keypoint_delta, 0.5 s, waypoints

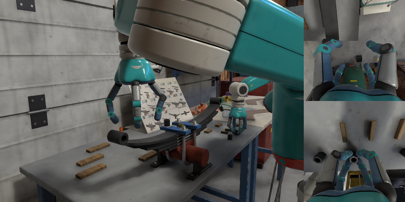R 417 364 1118, 0 100 0, 100 0 5, 15, tips 0 -15 123, 14 0 123, 0 13 123, -15 0 123. L -37 122 497, 1 100 0, 99 -1 11, 77, tips 0 45 123, 45 0 123, 0 -45 123, -45 0 123. Base. Camera 381, 0 17 98, 100 3 0

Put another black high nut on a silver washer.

R487440486515500494485500503t500509496i487500494m500488493r513500494 L500500500496500499505500500t500500500i500500500m500500500r500500500 B500500500
